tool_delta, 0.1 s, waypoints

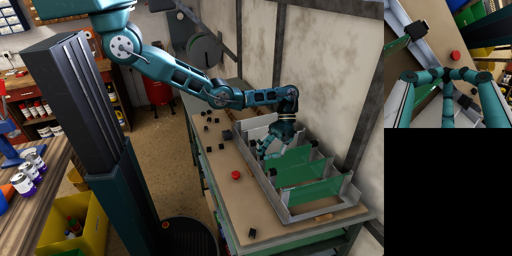R 196 628 676, -60 79 -12, -56 -31 77, 15, tips 0 -17 151, 10 6 147, -15 9 151. Base. Camera 766, -8 57 82, 99 14 0

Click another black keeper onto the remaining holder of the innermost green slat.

R494496507500499500485t500509496i492496498m512493494 B500500500
